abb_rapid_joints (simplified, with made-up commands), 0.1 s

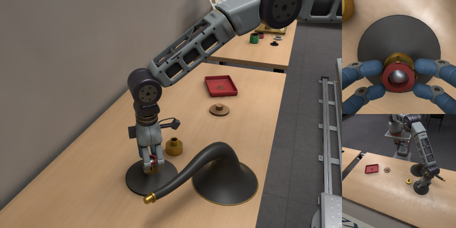R joints -39 75 48 0 57 -87, 798 471 59, 0 0 -100, -59 81 0, 38, tips 18 -27 130, 18 27 130, -18 26 130, -18 -27 131. Torso joints 534. Camera 478 1095 677, 31 -78 -54, -93 -36 -2
MoveAbsJ [-38.6,75.4,47.9,-0.2,57.0,-87.4], v10, fine, tool0;
g_MoveTo 38.4;
Set_thumb [18.0,-27.4,130.2];
Set_index [18.4,27.0,130.2];
Set_middle [-18.4,26.4,130.2];
Set_ring [-18.4,-26.7,130.6];
Set_torso [534.2];

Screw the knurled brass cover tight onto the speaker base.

MoveAbsJ [-38.6,75.1,48.1,-0.2,57.0,-87.4], v20, fine, tool0;
g_MoveTo 38.9;
Set_thumb [18.0,-27.1,130.2];
Set_index [18.4,27.8,130.1];
Set_middle [-18.4,27.1,130.1];
Set_ring [-18.4,-27.5,130.5];
